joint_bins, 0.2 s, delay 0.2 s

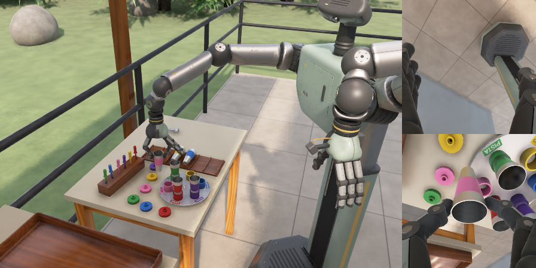R joints 97 14 -125 48 -61 32 -45, 699 -188 161, 1 13 -99, -100 8 0, 37, tips 0 -28 145, 23 100 132, 0 26 146, -23 100 132. L joints 15 137 -6 125 -70 44 -146, 337 449 437, 0 0 -100, 0 -100 0, 126, tips 0 76 145, 23 -74 147, 0 -74 147, -23 -74 147. Torso joints 789. Base. Camera 834 1042 974, -22 -84 -50, -97 24 1

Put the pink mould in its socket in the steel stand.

129 131 132 143 128 119 132 67 128 128 128 128 128 128 128 128 128 128 128 128 128 128 128 128 128 128 128 255 128 128 128 128 128 128 128 128 128 128 128 128 128 128 128 128
